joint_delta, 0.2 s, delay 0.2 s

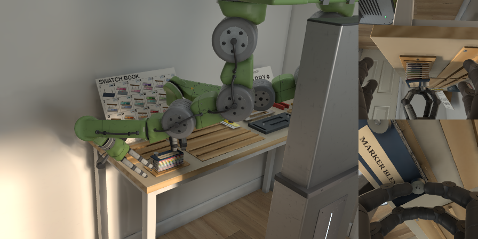R joints -43 6 46 42 137 122 -155, 426 116 52, -3 -6 -100, 91 -42 0, 13, tips 18 -14 131, 18 15 131, -18 5 129, -18 -5 129. L joints 42 -6 57 32 158 145 -93, 410 310 59, 2 -71 -70, 100 4 0, 126, tips 19 72 147, 18 -72 147, -18 -71 147, -18 71 147. Torso joints 773. Base. Camera -591 863 711, 74 -55 -39, -58 -82 4

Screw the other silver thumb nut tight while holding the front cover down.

R500512462537507521777487t500516490i500476484m500480486r500520486 L500500500500500500500500i500500500m500500500r500500500 B500500500
